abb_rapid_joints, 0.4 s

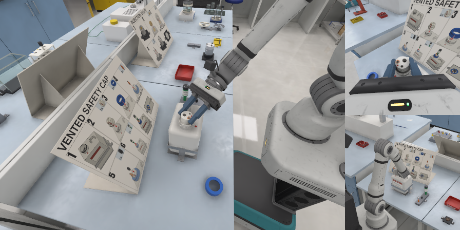R joints -14 15 140 109 47 28, 456 257 194, 33 80 -50, 92 -39 0, 36. Torso joints 455. Base. Camera 344 571 582, 30 -58 -76, -89 -46 0
MoveAbsJ [-13.9,14.5,139.8,109.5,47.3,28.5], vmax, fine, tool0;
g_MoveTo 36.2;
Set_torso [455.4];
Set_base [0.0,0.0,0.0];

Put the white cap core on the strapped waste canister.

MoveAbsJ [-13.9,14.6,139.6,108.8,46.8,29.4], vmax, fine, tool0;
g_MoveTo 51.4;
Set_base [0.2,0.0,0.0];
